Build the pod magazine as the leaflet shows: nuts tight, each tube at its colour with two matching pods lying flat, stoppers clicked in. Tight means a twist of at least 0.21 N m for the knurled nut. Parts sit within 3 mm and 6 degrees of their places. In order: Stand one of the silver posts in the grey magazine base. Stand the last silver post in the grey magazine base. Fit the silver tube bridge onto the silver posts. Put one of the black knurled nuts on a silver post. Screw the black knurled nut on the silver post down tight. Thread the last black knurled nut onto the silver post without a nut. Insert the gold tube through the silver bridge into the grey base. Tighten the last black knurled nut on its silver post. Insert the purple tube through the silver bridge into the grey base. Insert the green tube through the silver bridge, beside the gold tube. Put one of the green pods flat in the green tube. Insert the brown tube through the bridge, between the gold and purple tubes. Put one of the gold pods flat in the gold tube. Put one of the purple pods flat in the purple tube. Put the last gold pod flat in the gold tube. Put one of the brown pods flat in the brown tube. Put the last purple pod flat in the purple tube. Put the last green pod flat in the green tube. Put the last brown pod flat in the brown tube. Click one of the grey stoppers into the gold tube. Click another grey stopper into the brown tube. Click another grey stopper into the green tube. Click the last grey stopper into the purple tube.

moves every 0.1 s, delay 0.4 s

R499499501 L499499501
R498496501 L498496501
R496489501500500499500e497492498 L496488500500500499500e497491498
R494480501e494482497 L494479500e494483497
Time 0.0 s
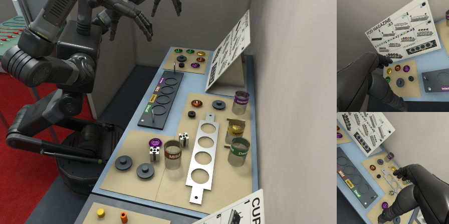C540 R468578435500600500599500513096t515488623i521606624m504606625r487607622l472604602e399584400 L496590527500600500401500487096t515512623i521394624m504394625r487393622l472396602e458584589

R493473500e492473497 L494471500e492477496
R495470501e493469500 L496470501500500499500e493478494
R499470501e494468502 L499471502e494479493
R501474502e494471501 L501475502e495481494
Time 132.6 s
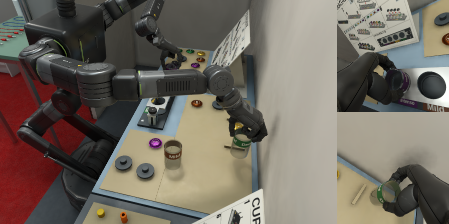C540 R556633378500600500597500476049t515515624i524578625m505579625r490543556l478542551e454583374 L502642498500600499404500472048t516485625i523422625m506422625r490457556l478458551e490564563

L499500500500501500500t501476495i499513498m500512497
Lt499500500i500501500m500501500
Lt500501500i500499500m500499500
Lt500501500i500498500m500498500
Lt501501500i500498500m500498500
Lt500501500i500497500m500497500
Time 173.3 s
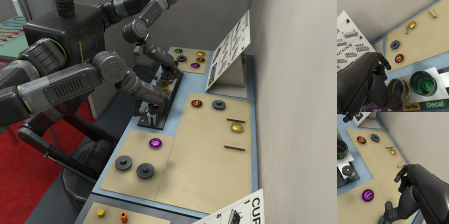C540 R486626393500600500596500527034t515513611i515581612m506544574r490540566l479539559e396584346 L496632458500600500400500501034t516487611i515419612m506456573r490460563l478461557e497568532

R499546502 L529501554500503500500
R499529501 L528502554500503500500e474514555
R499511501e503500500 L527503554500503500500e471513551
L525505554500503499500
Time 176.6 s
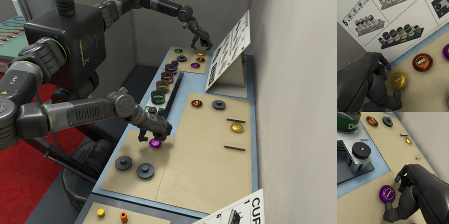C540 R487658397500600500596500527035t515513611i515581612m506544575r490540566l479539559e402590346 L547658575500600500403500524034t515487611i515419612m506456574r490460566l478461560e452595610

R499509498 L500509500500501500500
R498518498 L501517501
R498520498 L500519501
R500513499 L500512501
R500506499 L499506500
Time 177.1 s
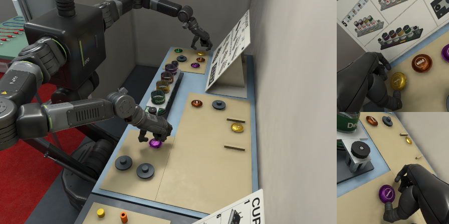C540 R487658397500600500596500527035t515513611i515581612m506544575r490540566l479539559e402590345 L547658574500600500403500524034t515487611i515419612m506456574r490460566l478461560e453595610

hold
hold
L500502500501500501500i499500500
hold
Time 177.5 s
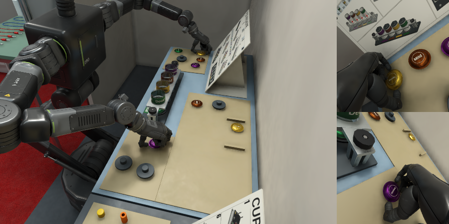C540 R487665397500600500596500527035t515513611i515581612m506544575r490540566l479539559e403592345 L548664575500600500403500525034t515487611i516419612m506456574r490460566l478461560e454596609

Lt501501500
hold
Rt501505496i501495496 Lt502495496i501505496
hold
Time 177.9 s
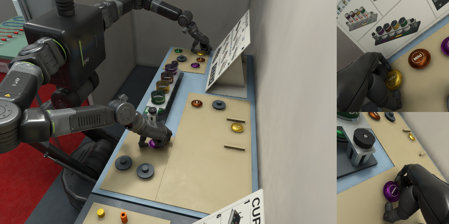C540 R487665397500600500596500527035t515513611i515581612m506544575r490540566l479539559e403592345 L547665575500600500403500524034t515487611i515419612m506456574r490460566l478461560e454596609

R500501500500501500500
R500499500500500500500t499500500i500501500 Lt499500500i500499500
Rt499501500i500498500m500500499 L499498499t499498500i500502500m500500499r500500499l501500499
Rt500504500i501496499m500500497r500500497l500500498 Lt500496500i501505500m500500497r500500497l501500497
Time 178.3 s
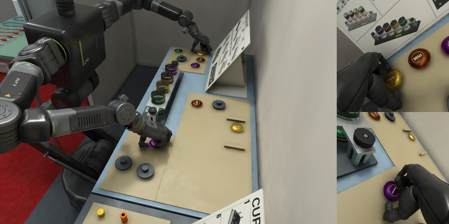C540 R487665396500600500596500527031t516515609i516579610m506544575r490540566l479539559e403592346 L547665575500600500403500525031t516485609i516422609m506456574r490460566l478461560e454596609

Rt501505500i501494499 Lt501494499i501506499
Rm500500497r500500497l501500497 Lm500500497r500500497
Rt501506498i501494498m500500497r500500497l501501497 Lt501493498i501506497m500500497r500500497l500500498
Rt501505498i501495498m500500497r500500497 Lt500495498i500505498m500500497l500500498
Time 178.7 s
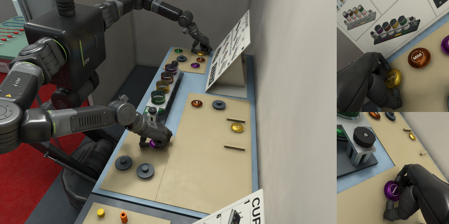C540 R487665396500600500596500527029t515517607i516578608m506544574r490540566l479539559e403592346 L547665575500600500403500524029t516484608i516422608m506456574r490460565l479461559e454596609

R499497500m501500497l500501498 L500496500m500500497r500500497l500500498
R499494499i500497500m501500497r500501498 L499493500m500500497r500499498l500499498
R500483499t500505499i500496499l500501499 L499484500t500496499
R500470499 L499470499t501495499i501505499r500499499
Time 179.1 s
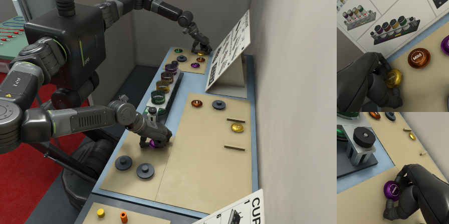C540 R487665396500600500596500527026t516518607i516575608m506544570r490540562l479539556e403592346 L547665575500600500403500524027t516482607i516424608m506456570r490460562l479461556e454596609

R499470500t500506499i501494498m500501498r500501498l500501498 L500469500
R498482500 L499481500t500494499i501506498m500499498r500499498l500499498
Ri501493498m500500497r500501498l500501498
hold
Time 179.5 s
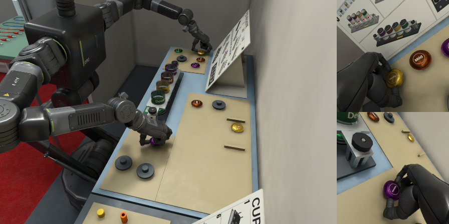C540 R487661396500600500596500527025t517519607i516575608m507544567r490541560l479541554e402592345 L548661575500600501403500525025t516481606i516425607m506456566r490459559l478460554e454596609

Rm500500498r499501498 Lm500500498r500499498
R502498503
R511490518500502500500
R520482534500503500500e541484509
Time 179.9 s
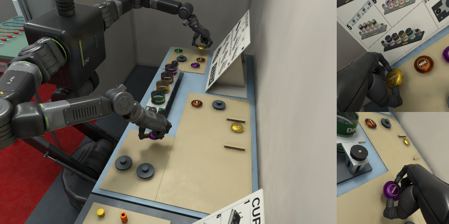C540 R486655396500600500596500527025t516520607i516575607m507544564r490542558l478542552e400590345 L547655575500600500403500524025t516481607i516425607m506455565r490458558l478459552e452595610

R526476544499503500500e551479514
R527476546499504500500e553477519
R526476547500504500500
R524477547500504499500
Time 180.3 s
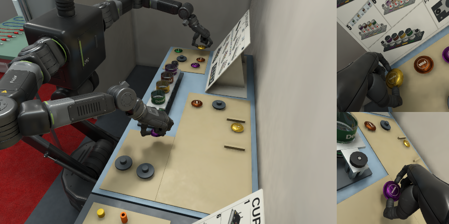C540 R489652401500600500597500526025t516520607i516575607m507545563r490542556l478542552e403589346 L547655575500600501403500524025t516481607i516425607m506455563r490457556l478459552e452595610

R522477549500504499500
R519480550500504499500
R514482553500504500500e543482539
R509485555500504500500e540483542
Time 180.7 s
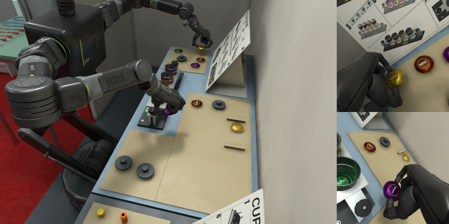C540 R500643420499600500598501521025t516520607i516575607m507545563r490542556l478542552e424580353 L548655575500600500403500524025t516481607i516425607m506455563r490457556l478459552e453595610

R504487557500504499500e537483546
R500491557501504499500
R495493557501504499500
R492496556500504500500
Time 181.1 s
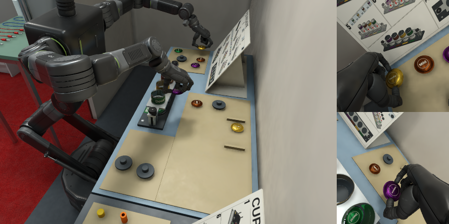C540 R508636441500600499599500515025t516520607i516575607m507545563r490542556l478542552e443574366 L548655575500600501403499524025t516481607i516425607m506455563r490457556l478459552e453595610

R489497556500504500500
R488499556500504500500
R488502554500504500500
R488505550500503500500
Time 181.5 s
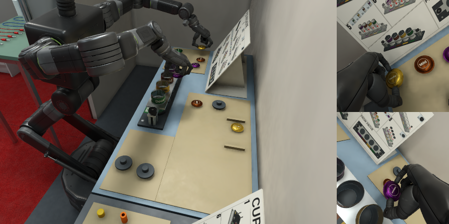C540 R508633464500600500600500510025t516520607i516575607m507545563r490542556l478542552e457568385 L548655575500600500403500524025t516481607i516425607m506455563r490457556l478459552e452595610

R490513540500503499500e514515542
R492520530e514529531
R496519516501501500500e511531515
R498512505e506521505
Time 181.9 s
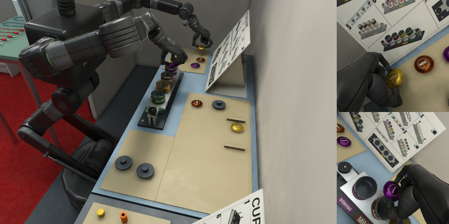C540 R504633487500600499600500504025t516520607i516575607m507545563r490542556l478542552e466567406 L548655575500600500403500524025t516481607i516425607m506455563r490457556l478459552e452595610

R499505499e503512501
hold
hold
hold
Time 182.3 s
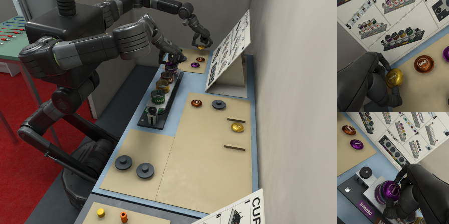C540 R502640498500600500600500501025t516520607i516575607m507545563r490542556l478542552e471575419 L548655575500600500403500524025t516481607i516425607m506455563r490457556l478459552e452595610

hold
hold
hold
R498498498
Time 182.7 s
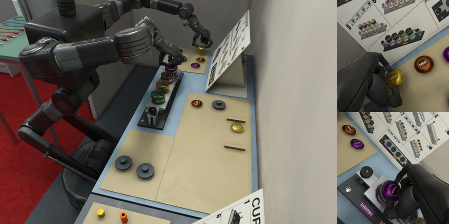C540 R502641497500600500600500502025t516520607i516575607m507545563r490542556l478542552e472578418 L548655575500600500403500524025t516481607i516425607m506455563r490457556l478459552e452595610

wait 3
Rt500505498i500496499e501504503
R499499500500501500500t500502500i500498500e502508502
Rt500499500i500501500e502510500
R499499499500500500500i500501500e502510501 L498497497
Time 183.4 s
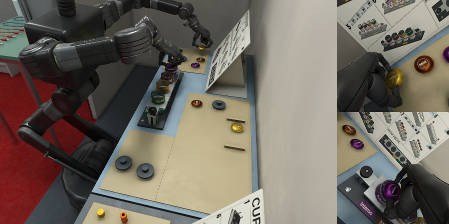C540 R502641497500600500600500502025t516520607i516575607m507545563r490542556l478542552e472578418 L548655575500600500403500524025t516481607i516425607m506455563r490457556l478459552e452595610

Rt500497501i500502500e501506500 L494490487
R499500499t500497501i500503500 L488484476
Rt499494504i499505504m500499505r500499504l500499501 L485481469
R499496498m500499506l501497503 L483484468
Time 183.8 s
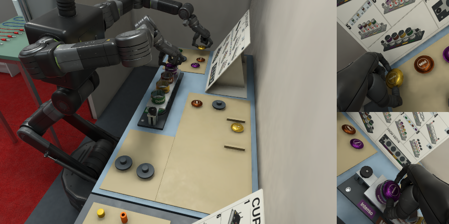C540 R502641497500600500600500501026t516519607i516575608m507545563r490542556l478542552e472580418 L548655575500600500403500524025t516481607i516425607m506455563r490457556l478459552e452595610

R505482491m499500507r501497505l500499503e500505493 L483487467
R514470481500501500500m499500506r500499505l501499506e498501483 L483489466e503496500
R524476469500503500500m500500505r500500504e496501476 L483490464e505495499
R531491460500504500500r500501503 L483490465e507495498
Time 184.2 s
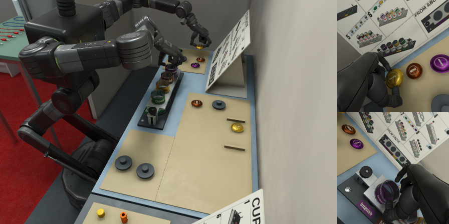C540 R502641497500600500600500501032t516515610i516579610m507544565r490542558l478541552e472582417 L543650566500600501403500524025t516481607i516425607m506455563r490457556l478459552e452595610

R534506456500504500500m500500502r500500502 L483491465e509495496
R535511455500504500500r500500502l500499501 L483491465e511494496
R534514456500504499500 L482491464e513493493
R534514456500504499500 L481491463e515492492
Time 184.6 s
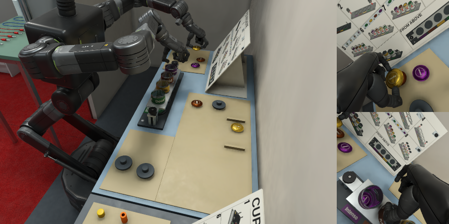C540 R509632488500600500600500499035t515513611i515581612m506544573r490540564l479540558e471582411 L537646552500600501403500524025t516481607i516425607m506455563r490457556l478459552e453593610

R534513456500504499500 L479488458e520489488
R534513456500505500500 L477487453e526487484
R534513456500505500500 L476487451e529485479
R534514456500504499500 L476488451e531483475
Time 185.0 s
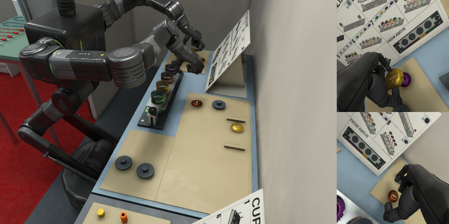C540 R523637471500600500600500493035t515513611i515581612m506544574r490540566l479539559e469586399 L530643538500600501403500524025t516481607i516425607m506455563r490457556l478459552e458591607

R534514456500504499500 L476488451e532480471
R534513456500504499500 L475487450
R534513456500504499500 L475487450
R533513457500504499500 L475488451
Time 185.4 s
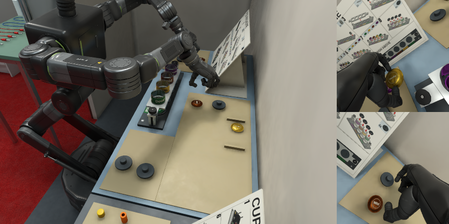C540 R537643453499600500599501487035t515513611i515581612m506544574r490540566l479539559e466590392 L521638520500600501403500524025t516481607i516425607m506455563r490457556l478459552e467586601

R533513458500504499500 L476488451e528478454
R532514460500504499500 L476488451
R527517465500504499500 L476488452
R522517472500503499500 L476489452
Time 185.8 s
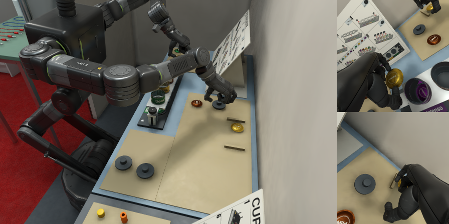C540 R551649435499600499598500482035t515513611i515581612m506544574r490540566l479539559e465594390 L512633500500600500403500524025t516481607i516425607m506455563r490457556l478459552e480578587

R512511484 L475495452e515486442
R504504495 L476504453e513492442
L481521463e511503450
L488535477499500500500
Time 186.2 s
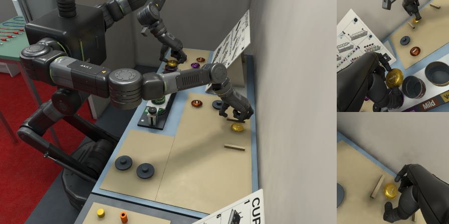C540 R564656420499600500597501476035t515513611i515581612m506544574r490540566l479539559e467599393 L502629481500600501403500524025t516481607i516425607m506455563r490457556l478459552e491570567

R499500501 L494532490
L498517497
R499498501 L499505500
hold
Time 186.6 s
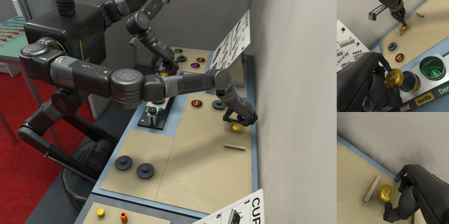C540 R566658417500600500597500476035t515513611i515581612m506544574r490540566l479539559e468601396 L494634464500600501403500524025t516481607i516425607m506455563r490457556l478459552e496566544

hold
hold
hold
hold
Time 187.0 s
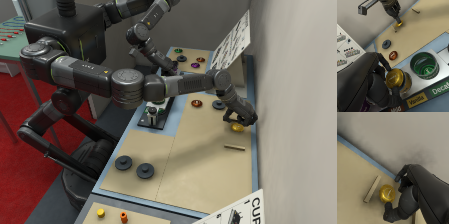C540 R566658417500600500597500476035t515513611i515581612m506544574r490540566l479539559e468601396 L493641462500600500403500524025t516481607i516425607m506455563r490457556l478459552e498571539

hold
R499498502 L499499502
hold
R499498502
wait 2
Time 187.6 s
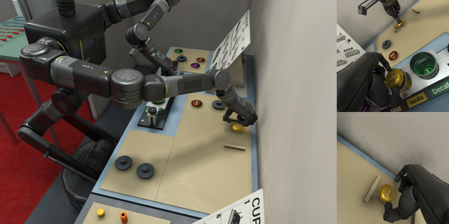C540 R566658417500600500597500476035t515513611i515581612m506544574r490540566l479539559e468601396 L493641462500600500403500524025t516481607i516425607m506455563r490457556l478459552e498572539

hold
R499509499 Lt500497499i500503499
R498517498 Lt499500500i500501500
R498520498 Lt499501500i500499500
R499512500 Lt499502501i500498500
Lt499503501i500497500
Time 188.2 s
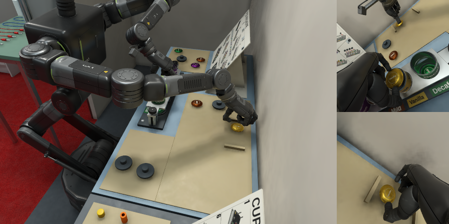C540 R566658417500600500597500476035t515513611i515581612m506544574r490540566l479539559e468601396 L493641463500600500403500524025t516481607i516425607m506455563r490457556l478459552e498572539

Lt500505504i499495504m500501503r500501502l500500502
L500499500t500505503i499495504m500500506r500503503l501502503
L500495501m500500506r500502506l501503504
Rt500499500 L503479506500499500500t500503502m500500506r500501504l500501502
